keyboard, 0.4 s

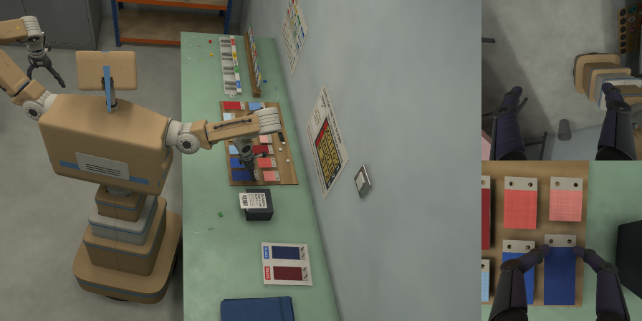R 284 1494 1076, 36 93 5, 12 0 -99, 37, tips 0 -28 146, 0 26 147. L -661 1293 1328, 0 100 0, 99 0 -16, 126, tips 0 75 146, 0 -74 147. Base. Camera 1528, 12 79 60, 99 -15 0

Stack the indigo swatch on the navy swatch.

R> d1 r24 s1 x15
